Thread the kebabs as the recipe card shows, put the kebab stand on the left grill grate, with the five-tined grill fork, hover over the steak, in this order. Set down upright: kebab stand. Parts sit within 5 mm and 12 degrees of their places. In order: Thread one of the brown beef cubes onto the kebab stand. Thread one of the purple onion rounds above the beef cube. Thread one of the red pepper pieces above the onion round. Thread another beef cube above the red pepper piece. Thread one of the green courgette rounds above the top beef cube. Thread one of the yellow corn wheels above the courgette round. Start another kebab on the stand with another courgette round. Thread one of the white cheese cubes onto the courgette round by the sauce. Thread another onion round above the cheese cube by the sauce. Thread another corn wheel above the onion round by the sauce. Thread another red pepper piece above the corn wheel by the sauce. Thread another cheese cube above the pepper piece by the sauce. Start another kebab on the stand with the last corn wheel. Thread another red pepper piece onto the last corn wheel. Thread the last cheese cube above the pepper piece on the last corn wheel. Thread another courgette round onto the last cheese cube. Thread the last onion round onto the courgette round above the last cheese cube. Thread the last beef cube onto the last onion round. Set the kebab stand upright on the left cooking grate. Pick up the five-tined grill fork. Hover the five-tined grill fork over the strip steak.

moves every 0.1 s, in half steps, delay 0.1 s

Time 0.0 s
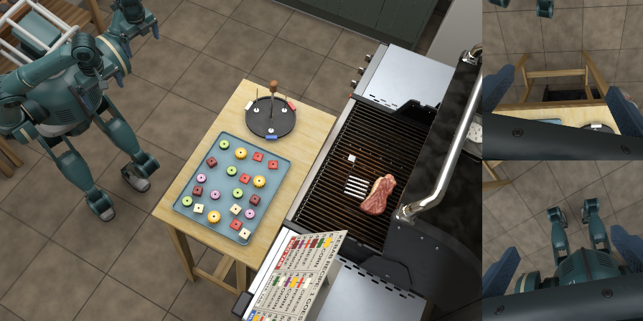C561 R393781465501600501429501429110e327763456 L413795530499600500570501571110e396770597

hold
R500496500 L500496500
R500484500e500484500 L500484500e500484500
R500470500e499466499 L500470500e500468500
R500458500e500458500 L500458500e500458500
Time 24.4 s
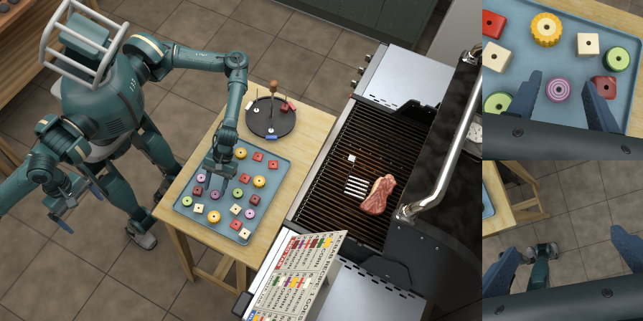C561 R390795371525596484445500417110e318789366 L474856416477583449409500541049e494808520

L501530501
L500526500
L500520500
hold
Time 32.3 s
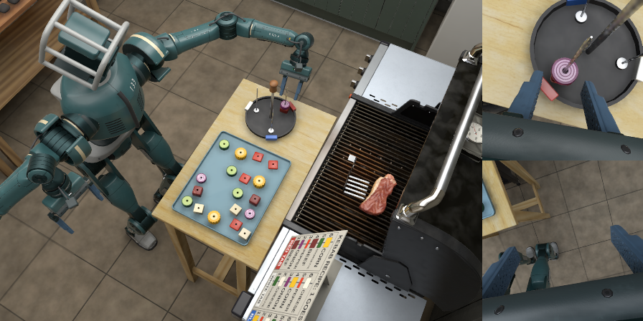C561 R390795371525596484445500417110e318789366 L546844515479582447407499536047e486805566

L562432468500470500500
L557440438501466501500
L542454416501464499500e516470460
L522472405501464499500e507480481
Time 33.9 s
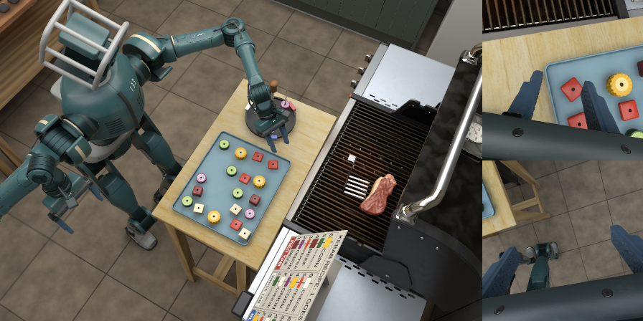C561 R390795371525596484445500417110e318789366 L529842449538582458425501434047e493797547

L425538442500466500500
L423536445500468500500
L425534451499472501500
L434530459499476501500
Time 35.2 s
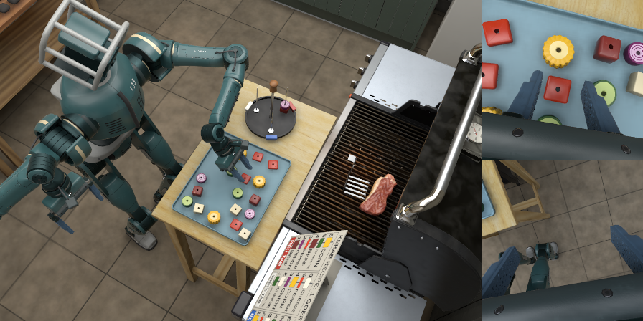C561 R390795371525596484445500417110e318789366 L503854433551582473451501413047e494800520

L501534501501500501500e500508497
L500532500
L500524500
L500518500
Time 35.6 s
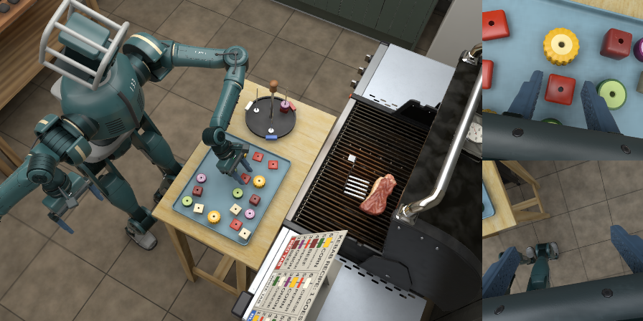C561 R390795371525596484445500417110e318789366 L503861433550582474451502413047e494802520

L500508500
hold
L500500500
hold
L500500500500500500495
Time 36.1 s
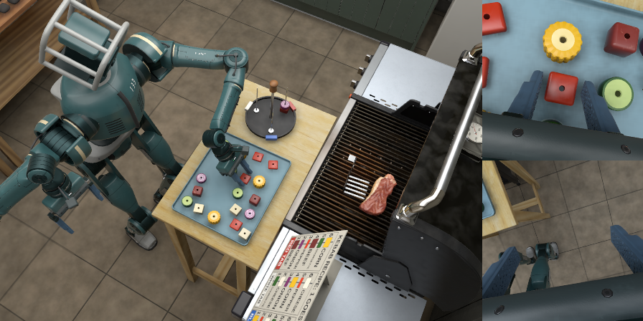C561 R390795371525596484445500417110e318789366 L503862433550582473451502413047e494803520

hold
L500500500500500500495
L500500500500500500495
L500500500500500500495
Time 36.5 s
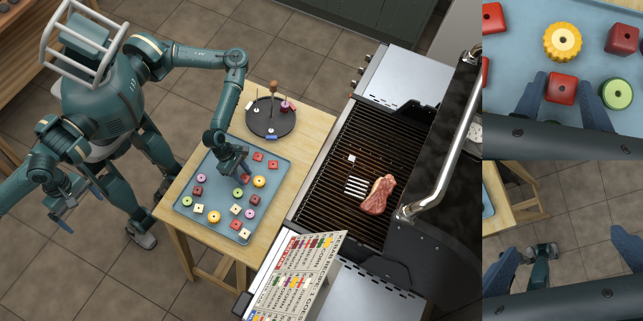C561 R390795371525596484445500417110e318789366 L503862433550582473451502413037e494803520

L500500500500500500495
L500500500500500500495
hold
L500498500500500500495
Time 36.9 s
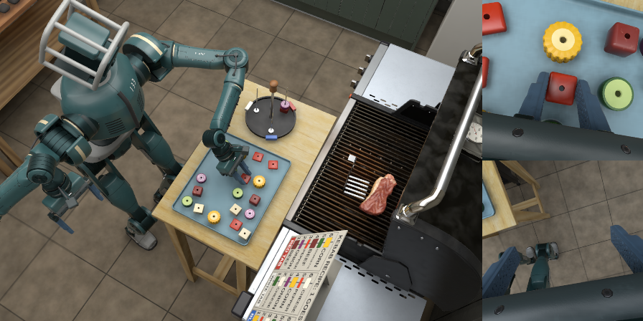C561 R390795371525596484445500417110e318789366 L503862433550582473451502413033e494803520

L500492500500500500495
L500480500500500500504
L504462501500502500500
L510448507500506500500
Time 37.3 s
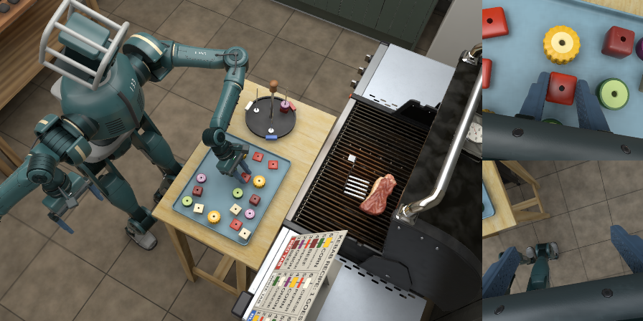C561 R390795371525596484445500417110e318789366 L504856433550582473450502413032e494801521

L527442521500516500500
L545440534500526500500
L552440544499532501500
L552442547499534501500
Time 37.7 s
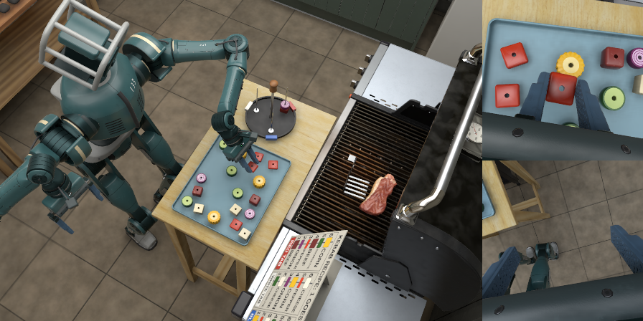C561 R390795371525596484445500417110e318789366 L513843441543583463434501425032e494796534

L552444550500536500500e487484577
L549448550501536499500e484486571
L546452550500536500500
L545454551500536500500
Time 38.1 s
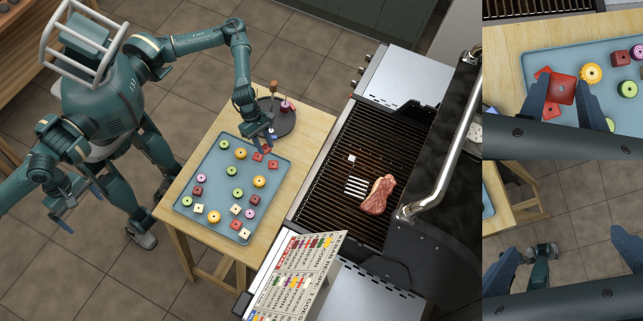C561 R390795371525596484445500417110e318789366 L524831452531583453416500446032e492794550

L543456553499536499500
L539460554500536500500
L538464559501536499500
L538466561501536499500
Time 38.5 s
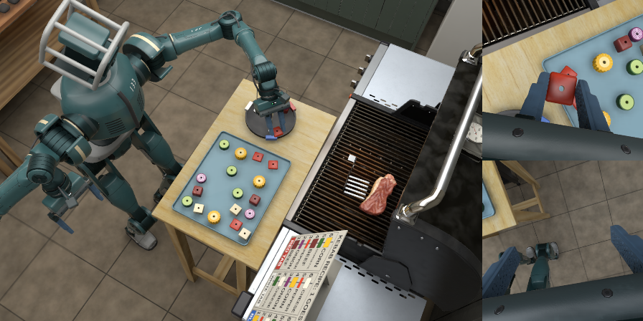C561 R390795371525596484445500417110e318789366 L533823464517583446404500471032e489794558

L535470564500536500500
L532472567500536500500
L530476573501536499500
L524480579501538499500
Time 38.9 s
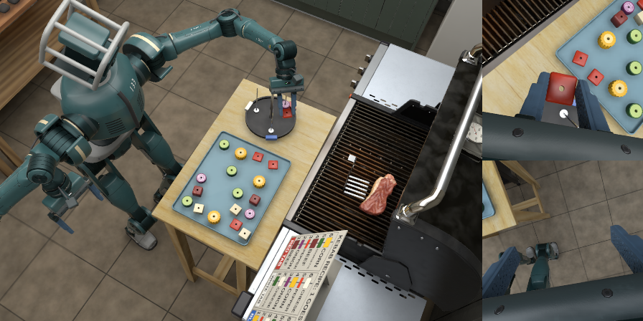C561 R390795371525596484445500417110e318789366 L541817480501583444400500498032e488795560

L520488586500536500500
L517498589500536500500
L512508595501536499500
L505516596501534499500
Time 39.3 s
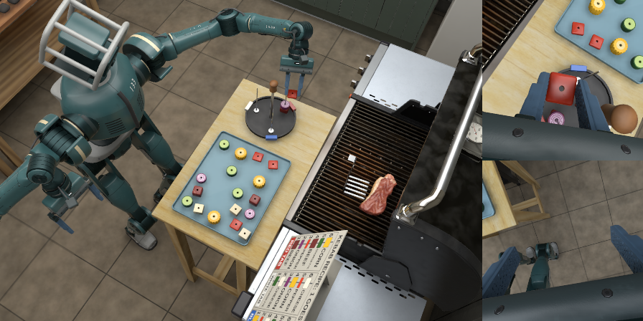C561 R390795371525596484445500417110e318789366 L544816500486582445403500525032e488795561

L499522588503528500500
L497524572501524501500
L500520552500518500500
L499514535501510499500
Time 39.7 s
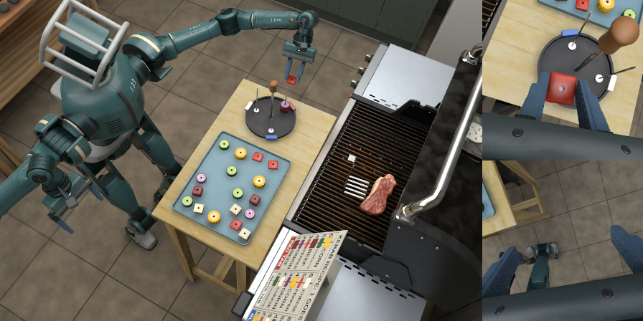C561 R390795371525596484445500417110e318789366 L544820514477582448408499540032e487796563

L499508518
L500502506501502501500
hold
L501500499500500500500
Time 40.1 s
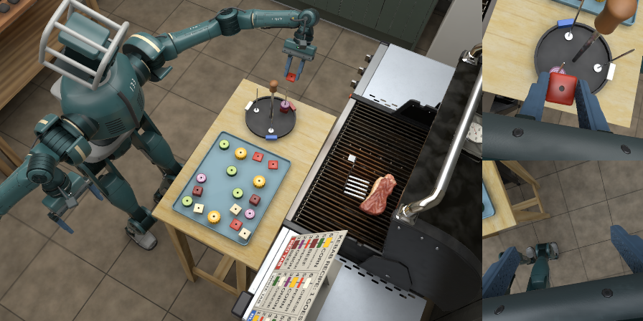C561 R390795371525596484445500417110e318789366 L544821516475583449409499542032e487796562

L497500497
L493500485e497498506
L488500469e497496506
L485500464
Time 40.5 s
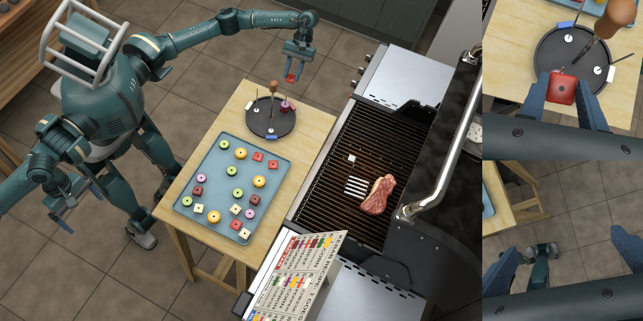C561 R390795371525596484445500417110e318789366 L542821511476583449409499542032e487796563

L485502469
L490508479
L496512490
L499518496
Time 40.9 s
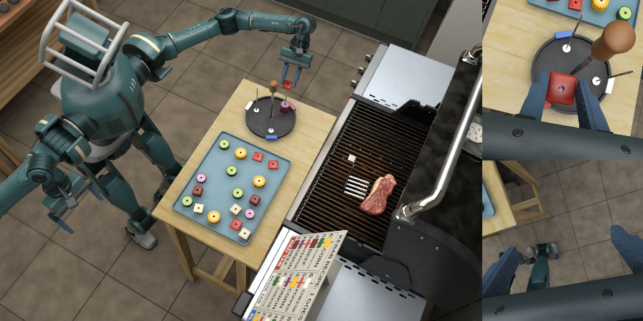C561 R390795371525596484445500417110e318789366 L540823508476583449409499542032e486797564

L500526500
L501538501
L500548500
L500566500
